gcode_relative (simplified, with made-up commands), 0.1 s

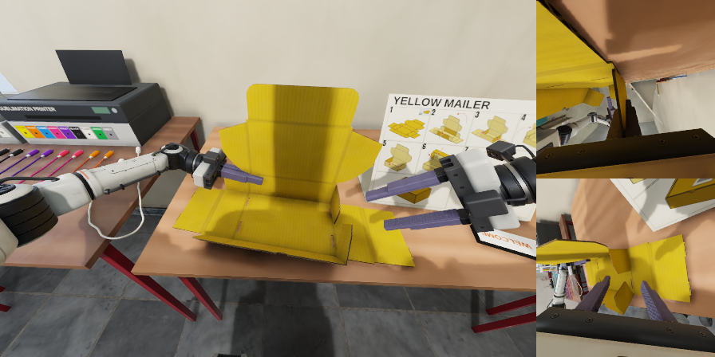R 400 -231 107, 25 67 -70, -38 -60 -70, 71. L 534 44 67, -13 -98 -17, 99 -14 1, 3. Base. Camera 153 3 415, 74 3 -67, 4 -100 0

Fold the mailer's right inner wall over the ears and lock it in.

T1 G91 G1 X-12.5 Y-18.8 Z-3.4 A1.9 B8.2 C-6.1 S111.0
T2 G91 G1 X0.0 Y0.0 Z0.0 A0.0 B0.0 C0.0 S0.0
